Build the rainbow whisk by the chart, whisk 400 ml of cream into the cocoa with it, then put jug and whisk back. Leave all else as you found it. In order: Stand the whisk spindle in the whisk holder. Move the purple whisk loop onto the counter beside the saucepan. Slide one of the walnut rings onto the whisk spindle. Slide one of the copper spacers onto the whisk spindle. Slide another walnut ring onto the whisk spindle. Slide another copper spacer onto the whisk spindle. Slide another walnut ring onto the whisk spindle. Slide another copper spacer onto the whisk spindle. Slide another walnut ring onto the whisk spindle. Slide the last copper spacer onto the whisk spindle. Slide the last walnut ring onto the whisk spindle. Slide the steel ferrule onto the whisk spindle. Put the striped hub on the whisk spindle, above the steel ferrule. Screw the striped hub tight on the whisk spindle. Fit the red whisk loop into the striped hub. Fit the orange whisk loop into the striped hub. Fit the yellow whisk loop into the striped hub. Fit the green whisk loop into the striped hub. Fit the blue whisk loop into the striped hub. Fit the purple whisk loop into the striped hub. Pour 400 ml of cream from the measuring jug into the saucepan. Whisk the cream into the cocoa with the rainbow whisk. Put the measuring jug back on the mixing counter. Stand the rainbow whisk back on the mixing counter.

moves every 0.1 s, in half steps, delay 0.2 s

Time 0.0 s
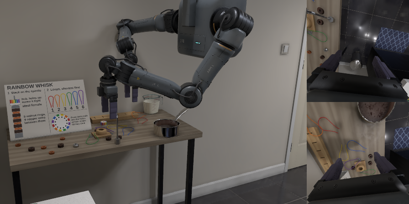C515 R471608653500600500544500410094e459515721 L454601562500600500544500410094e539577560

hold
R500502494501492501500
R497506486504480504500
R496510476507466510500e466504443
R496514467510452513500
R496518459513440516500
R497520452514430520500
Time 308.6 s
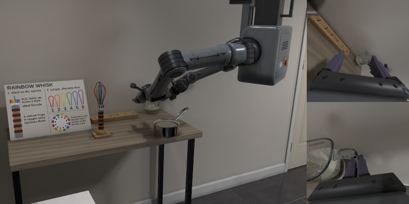C515 R516635760446557562575499567011e625570753 L476606666462523590562435543080e520544546

L431526402487488544480
L431526402486486542500
L433528401483486542500
L435528404480486542500
L435530409479486541500
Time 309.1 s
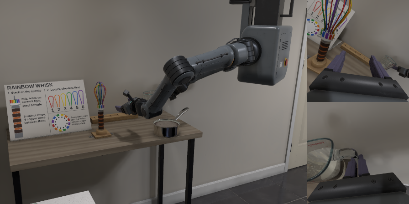C515 R516635760446557562575499567011e625570753 L457614639444515582577471557060e525549539

L435532443483490534500
L438534486489494523500
L450530518494496511500
L465520530
L482512521
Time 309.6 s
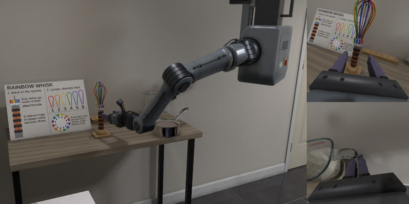C515 R516635760446557562575499567011e625570753 L440622627435509575576501565060e523558546

hold
hold
hold
hold
hold
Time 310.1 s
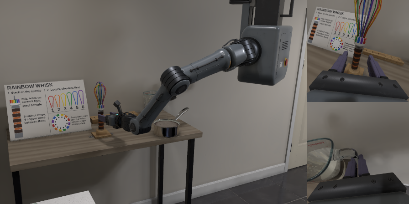C515 R516635760446557562575499567011e625570753 L438624630435509575575500566060e522560550

L497498500
hold
hold
L499500501
hold
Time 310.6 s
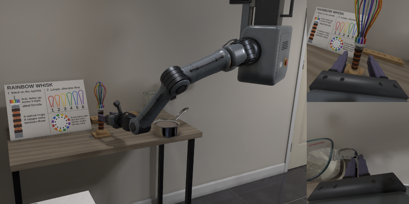C515 R516635760446557562575499567011e625570753 L438624630435509575575500566060e522560550

hold
L489516514500500500490
L477530528
L473528535
L473520532
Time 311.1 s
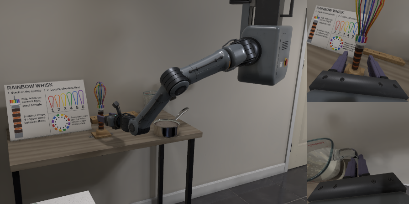C515 R516635760446557562575499567011e625570753 L435627633435509575576500566059e521564554

L473508527500498500500
L474502525
L476500527
L479500524
L489500514
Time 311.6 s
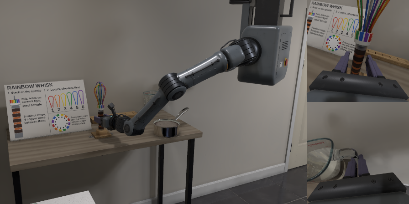C515 R516635760446557562575499567011e625570753 L428630641434509575575500566050e520570565

hold
hold
L499498499500500500460
L499498501501500501460
L499500501501500501460
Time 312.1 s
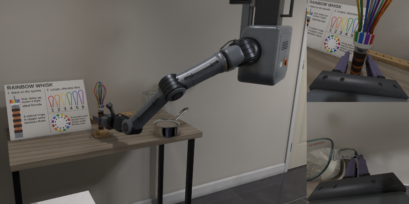C515 R516635760446557562575499567011e625570753 L427630642434509575575500566050e520571567

hold
L500498500500500500466
hold
hold
hold
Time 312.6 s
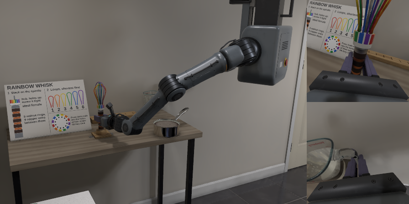C515 R516635760446557562575499567011e625570753 L427630642434508575575501566031e520571567

hold
hold
L499480501
L499460501
L500444500
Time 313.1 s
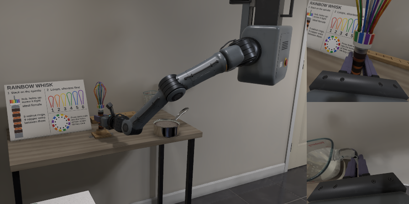C515 R517635760446557562575499567011e625570753 L427629642434508575575501566031e520570566

L503440503503502494500
L514456514507506482500
L530478527516510468500e496466479
L546498538524516451500e497478489
L558510547529520438500
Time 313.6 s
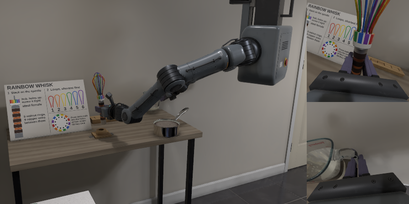C515 R516635760446557562575499567011e625570753 L431617645438512578577486563031e518558557

L570510551530522428500
L582504551529522421500
L587494549526524418500
L589484544524524417500
L595476539520524415500
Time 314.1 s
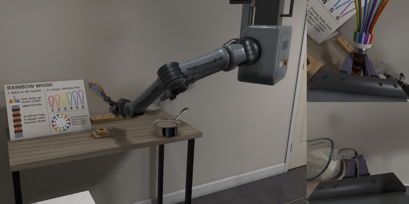C515 R517635760446557562575499567011e625570753 L452618659469522592553423536031e519556554

L597470533516526417500
L597460525510526417500
L599452517506528415500e500488492
L599444509500530415500
L599440503496532417500
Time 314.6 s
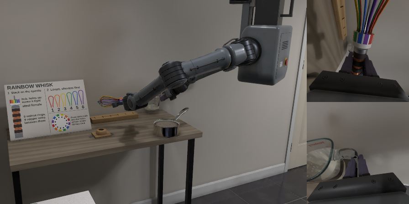C515 R517635760446557562575499567011e625570753 L479609666510518598483404520031e520553550

L599434495491534417500
L599430484486536418500
L595426474479538422500
L588426466475540426500
L577430464475538435500
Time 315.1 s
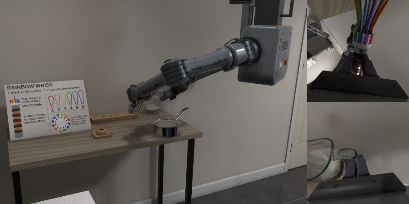C515 R517635760446557562575499567011e625570753 L507591663550505586429446545031e521551545

L567438462476536445500
L552454468478530457500
L540472475482524467500
L524506485489514480500
L509534494497506492500
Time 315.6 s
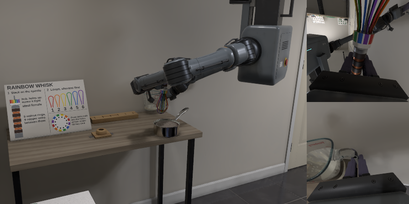C515 R516635760446557562575499567011e625570753 L524577654573492568432495573031e523550542

L501528499500502497500
L499508501
hold
hold
hold
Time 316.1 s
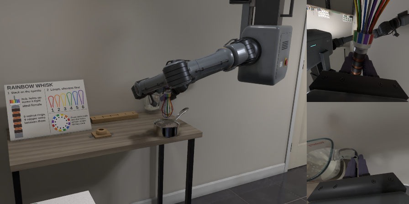C515 R516635760446557562575499567011e625570753 L525582653575491566434499575031e523552543

L499534501
L499566501500500503500
L500574503
L500570503
L499558501
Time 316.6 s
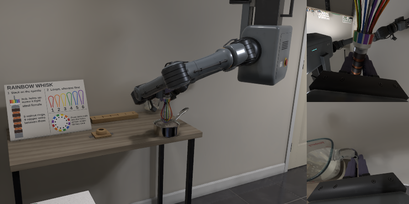C515 R517635760446557562575499567011e625570753 L525593653575491566434498575031e522555547

L496540499
L484520493
L477504486
L518498482
L558498490e510486470
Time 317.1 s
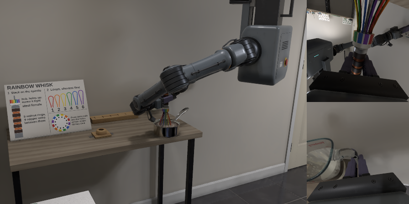C515 R517635760446557562575499567011e625570753 L522603652575491566434498575031e521559551

L531500534
L473498569
R494494506499500504500 L440496522501500501500
L445496450
L510502436
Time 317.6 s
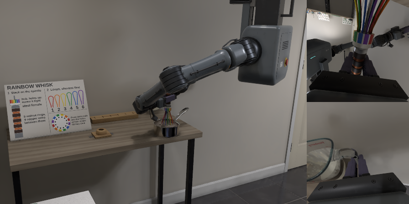C515 R516635761446557562575499567011e625570753 L523603658575491565434498575031e520559554

L574502478
L546500544
L478498578
L439496521
L445496447
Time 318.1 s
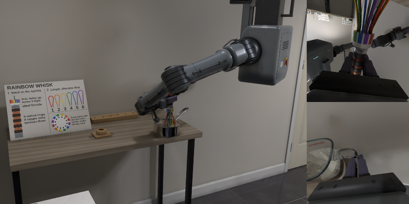C515 R517636761446557562575499567011e625570753 L527603658575491566434498575031e520560553

L513500436
L575500479
L545500545
L477498576
L439496521
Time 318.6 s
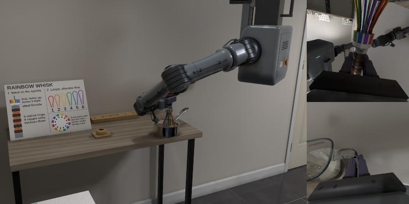C515 R517636760446557561575499567011e625570753 L529603653574492566433498575031e522558549

L445496447
L513502436
L575500479e513482459
L546500544
L477496576
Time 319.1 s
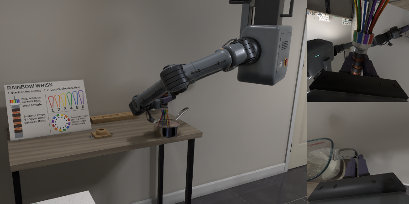C515 R516636759446557561574499567011e625570753 L528603649575492566434498575031e522557547

L439496521
L445498447
L513502436
L572500479
L545498545
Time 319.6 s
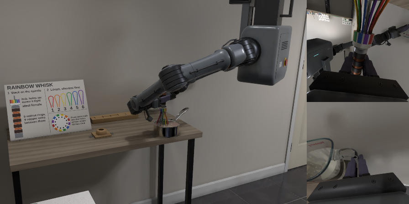C515 R516635760446557561575499567011e625570753 L522603649575492566434498575031e521557549

L480498576
L441496520
L445498447
L512502438
L574500481
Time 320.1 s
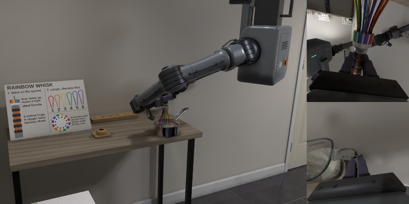C515 R516635761446557562575499566011e625570754 L520603653575492566434497575031e520558552

L546498544
L478498575
L439496521
L445498447
L512502438
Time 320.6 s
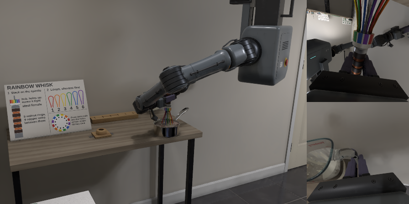C515 R516635762446557562575499567011e625570753 L523603658575491565434497575031e520560554

L574500481
L546498544
L478498575
L439496521
L445496447
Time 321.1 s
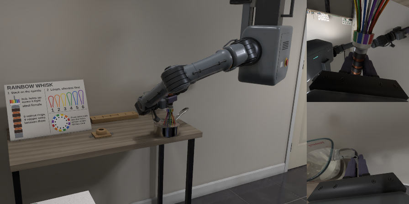C515 R517636761446557562575499567011e625570753 L527603658575491566434498575031e520560553

L513502436
L574502481e513482462
L545500545
L477496576
L439496521
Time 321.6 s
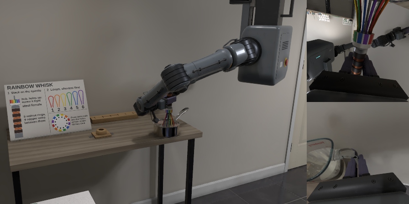C515 R517636760446557561575499567011e625570753 L529603653574492566433498575031e521557549

L447498446
L513502436
L574500475
L544498516
L480498531
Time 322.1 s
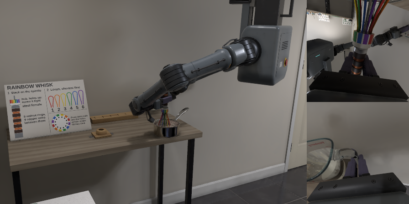C515 R516636759446557561575499567011e625570753 L528603649574492566433498575031e522556547

L465496524
hold
L500500500
hold
hold
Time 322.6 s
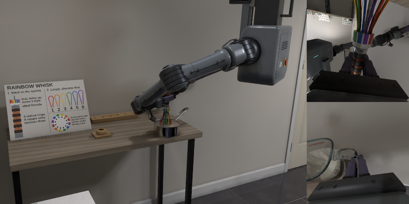C515 R516635760446557561575499567011e625570753 L525603653575492566434498575031e521558551

hold
R499496499
L497498500
hold
hold
